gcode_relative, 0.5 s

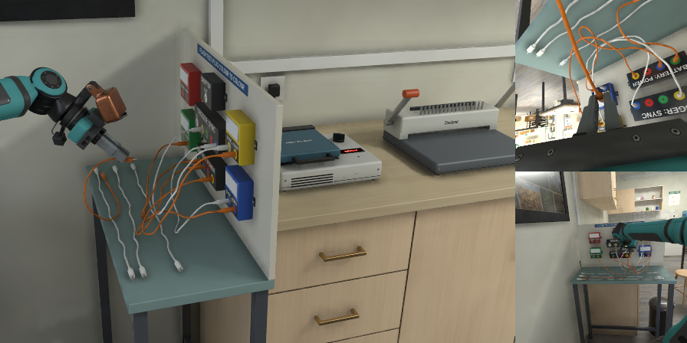R 471 -112 211, 45 -62 -64, 82 58 1, 10. Base. Camera -421 -1255 797, 71 58 -40, 65 -76 3

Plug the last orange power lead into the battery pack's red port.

G91 G1 X98.8 Y15.7 Z-26.2 A-0.3 B1.0 C20.1 S0.0
